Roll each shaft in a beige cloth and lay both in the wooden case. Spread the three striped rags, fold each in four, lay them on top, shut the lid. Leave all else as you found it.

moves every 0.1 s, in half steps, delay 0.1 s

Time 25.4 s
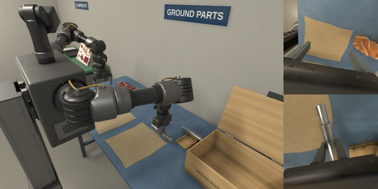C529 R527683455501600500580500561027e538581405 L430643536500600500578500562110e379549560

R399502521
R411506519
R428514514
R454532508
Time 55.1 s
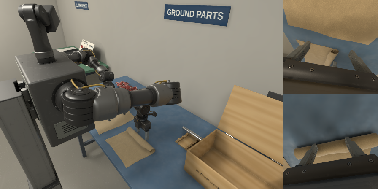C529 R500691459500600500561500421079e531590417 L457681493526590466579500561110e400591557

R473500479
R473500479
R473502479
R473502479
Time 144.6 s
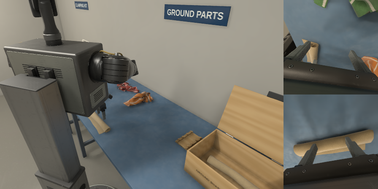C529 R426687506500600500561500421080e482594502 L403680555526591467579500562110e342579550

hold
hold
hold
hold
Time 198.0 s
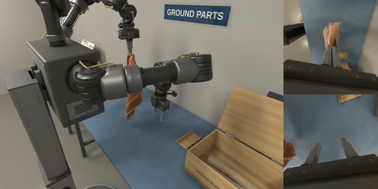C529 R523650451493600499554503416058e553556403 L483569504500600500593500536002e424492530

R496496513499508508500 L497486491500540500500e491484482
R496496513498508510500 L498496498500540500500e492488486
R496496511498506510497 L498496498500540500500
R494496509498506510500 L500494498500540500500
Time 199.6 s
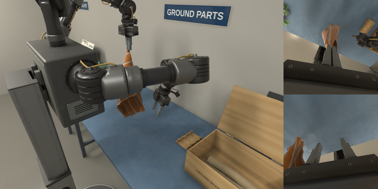C529 R520647461469595497535508407052e552559407 L482565501500600500575500433002e421484521

R496496511497506508500 L500498498500540500500
R496496511499506508500 L500498498500540500500
R494496513498508510497 L500498500498540500500
R496496511498508510500 L498498500500538500500
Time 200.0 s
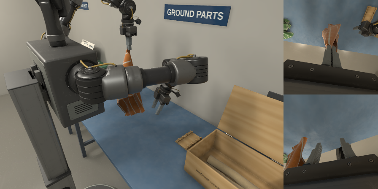C529 R519646463463593497530509405052e552560408 L483564501500600500554500416002e420483520

R496496511499506508500 L498498500500536500500
R497496508499504504500 L500498498500524500500
L500500498
L500500500500502500500
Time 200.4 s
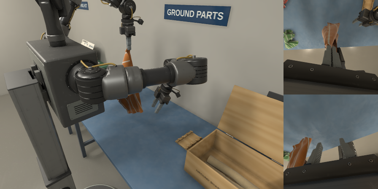C529 R518646465459591497526509404049e551561409 L483564500500600500535500406002e419483519

hold
hold
hold
R500500500
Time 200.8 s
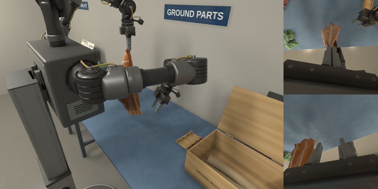C529 R518646465459591497526509404049e551561409 L483564501500600500535500406002e419483519

hold
hold
R499498504499502504500 L498500498500516500500
R496496509499506508500 L498500498500532500500
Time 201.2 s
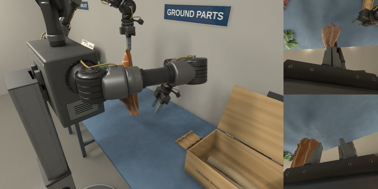C529 R518646465459591497526509404049e551561409 L483564501500600500535500406002e419483519

R496496513496508509500 L498498498500540500500e492490488
R496496513496508509500 L500498498500540500500
R496496511498506510500 L500498500500540500500
R496496511499506508497 L500500500500540500500
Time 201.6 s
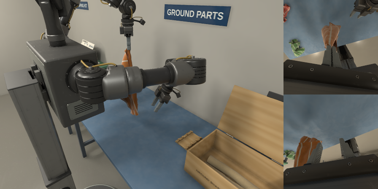C529 R518645468453588498520508402049e551562411 L482564500500600500509500400002e419481517

R496496511499508508497 L500500500500540500500
R496496513498508510500 L498500500500540500500
R496496511498508510500 L498500500500540500500
R496494513498508510500 L500500500500540500500
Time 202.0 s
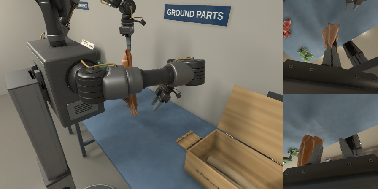C529 R517644470447585499515508401046e551563411 L482564500500600500481500402002e418480516

R496494511497508508500 L500500500500540500500
R496494511497508508500 L500498500500540500500e499504506
R496496511499506508500 L498498500500538500500
R496496513498506510500 L500500500500538500500
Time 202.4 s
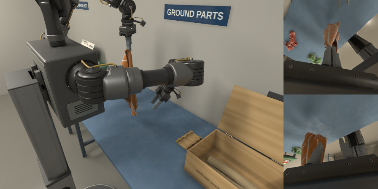C529 R516643472443582501509507401046e550564413 L482564500500600500455500411002e418480515

R496496513498506510500 L500500500500540500500
R496496511498508510497 L500500500500540500500
R496494511499508508500 L498498500500540500500e500500502
R496494511499508508500 L498498500500540500500
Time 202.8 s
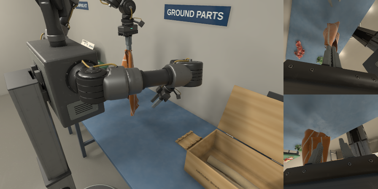C529 R516642475437578503504506400046e549566414 L482564500500600500433500426002e418480515

R496494513496508509500 L500500500500540500500
R496496513496508509500 L500500500500540500500
R496496513498506510500 L500500500500540500500
R496496511499506508500 L500500500500540500500e500500502
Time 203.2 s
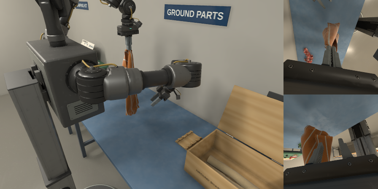C529 R515641478433574504498504400043e549567416 L482564500500600500415500447002e417480515

R496496511499508508500 L498500500500540500500
R496494513499508508497 L500500500500540500500e504506511
R496494511499506508500 L500498500500538500500
R498494512499506508500 L500500500500538500500
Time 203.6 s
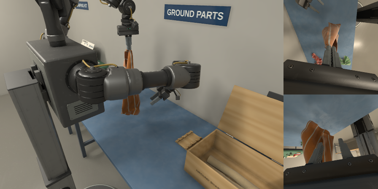C529 R514640480429570507493503400043e548569417 L482564500500600500404500473002e417480515

R498496512497506508500 L500500500500540500500
R496496509499506508500 L498500498500540500500
R496496509499506508500 L498498498500540500500e502502502
R496496509499506508500 L498498500500538500500
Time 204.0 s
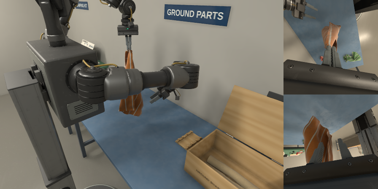C529 R514639482426566509489501401040e547570418 L482564500500600500400500499002e417480515

R499498508 L500500500500526500500e505506509
R499500504500502502500
hold
hold
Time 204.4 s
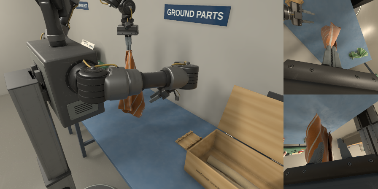C529 R513639484424564510487500401040e547571419 L482564500500600500401500514002e418481516

hold
hold
hold
R498498500
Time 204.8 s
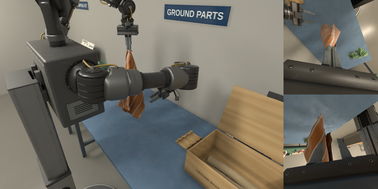C529 R513639483424564511487500401040e547571419 L482564500500600500401500514002e418481516

hold
hold
R500500498
hold
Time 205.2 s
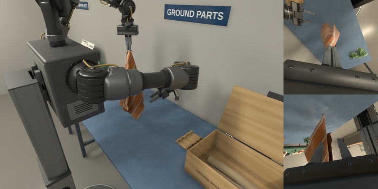C529 R513639483424564510487500401040e547571418 L482564500500600500401500514002e418481516

hold
hold
hold
hold
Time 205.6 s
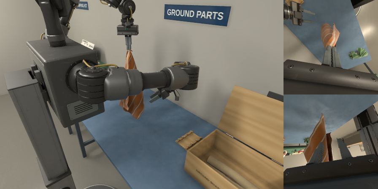C529 R513639483424564510487500401040e547571418 L482564500500600500401500514002e418481516

hold
hold
hold
hold
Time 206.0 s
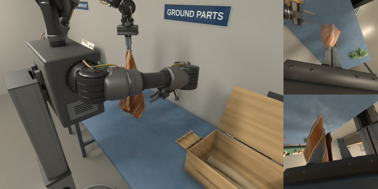C529 R513639483424564511487500401040e547571418 L482564500500600500401500514002e418481516

hold
hold
hold
hold
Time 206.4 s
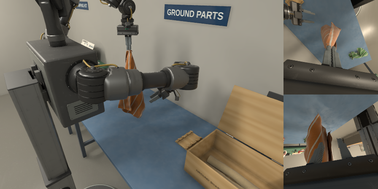C529 R513639483424564511487500401040e547571418 L482564500500600500401500514002e418481516

hold
hold
hold
hold
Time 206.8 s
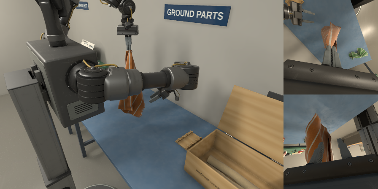C529 R513639483424564511487500401040e547571418 L482564500500600500401500514002e418481516

hold
hold
hold
hold
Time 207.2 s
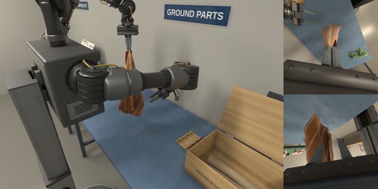C529 R513639483424564511487500401040e547571418 L482564500500600500401500514002e418481516

hold
hold
hold
hold
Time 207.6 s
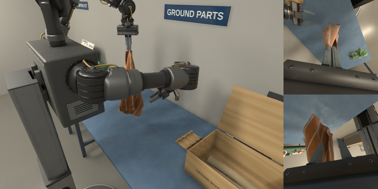C529 R513639483424564511487500401040e547571418 L482564500500600500401500514002e418481516

hold
hold
hold
hold
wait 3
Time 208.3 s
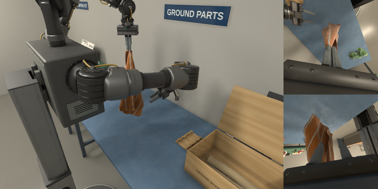C529 R513639483424564511487500401040e547571418 L482564500500600500401500514002e418481516

hold
hold
hold
hold
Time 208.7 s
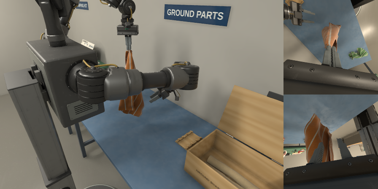C529 R513639483424564511487500401040e547571418 L482564500500600500401500514002e418481516

hold
hold
hold
hold
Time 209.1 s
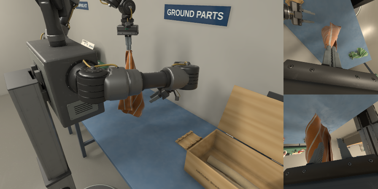C529 R513639483424564511487500401040e547571418 L482564500500600500401500514002e418481516

hold
hold
hold
hold
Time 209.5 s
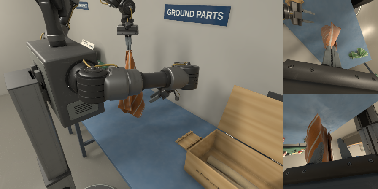C529 R513639483424564511487500401040e547571418 L482564500500600500401500514002e418481516

hold
hold
hold
hold
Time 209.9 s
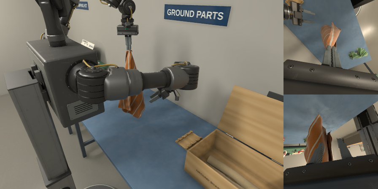C529 R513639483424564511487500401040e547571418 L482564500500600500401500514002e418481516

hold
hold
hold
hold
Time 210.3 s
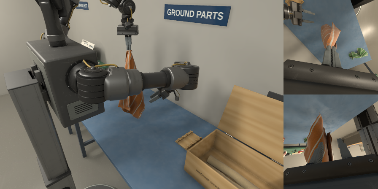C529 R513639483424564511487500401040e547571418 L482564500500600500401500514002e418481516

hold
hold
hold
hold
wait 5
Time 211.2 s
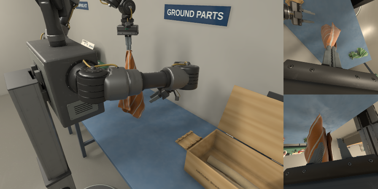C529 R513639483424564511487500401040e547571418 L482564500500600500401500514002e418481516

hold
hold
hold
hold
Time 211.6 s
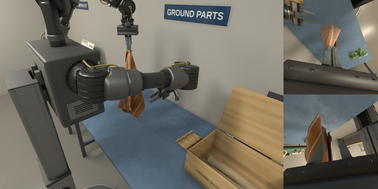C529 R513639483424564511487500401040e547571418 L482564500500600500401500514002e418481516

hold
hold
hold
hold
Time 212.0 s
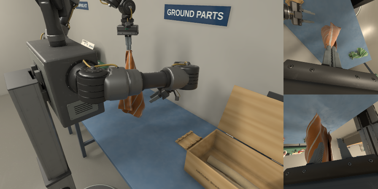C529 R513639483424564511487500401040e547571418 L482564500500600500401500514002e418481516

hold
hold
hold
hold
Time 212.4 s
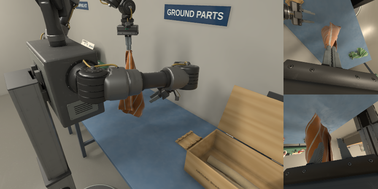C529 R513639483424564511487500401040e547571418 L482564500500600500401500514002e418481516

hold
hold
hold
hold
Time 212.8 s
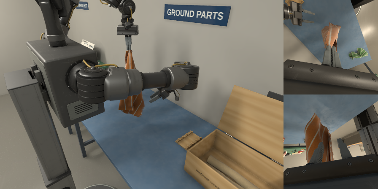C529 R513639483424564511487500401040e547571418 L482564500500600500401500514002e418481516

hold
hold
hold
hold
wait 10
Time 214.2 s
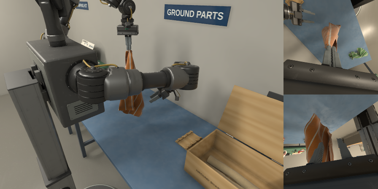C529 R513639483424564511487500401040e547571418 L482564500500600500401500514002e418481516

hold
hold
hold
hold
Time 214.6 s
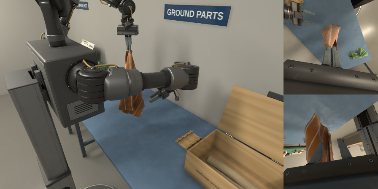C529 R513639483424564511487500401040e547571418 L482564500500600500401500514002e418481516

hold
hold
hold
hold
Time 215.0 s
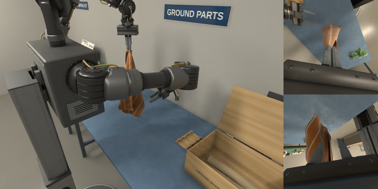C529 R513639483424564511487500401040e547571418 L482564500500600500401500514002e418481516

hold
hold
hold
hold
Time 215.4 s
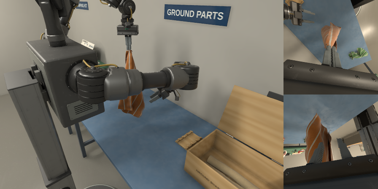C529 R513639483424564511487500401040e547571418 L482564500500600500401500514002e418481516

hold
R498500500
R487506502
R475514506
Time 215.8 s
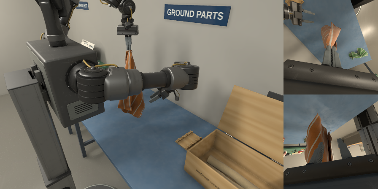C529 R513639483424564510487500401040e547571418 L482564500500600500401500514002e418481516

R459524511
R447530513
R436536515
R432538514
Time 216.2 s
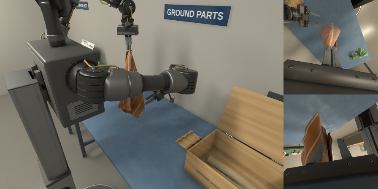C529 R505644485424564510487500401040e546576419 L482564500500600500401500514002e418481516

R439536513
R445536511
R454532510
R456532506
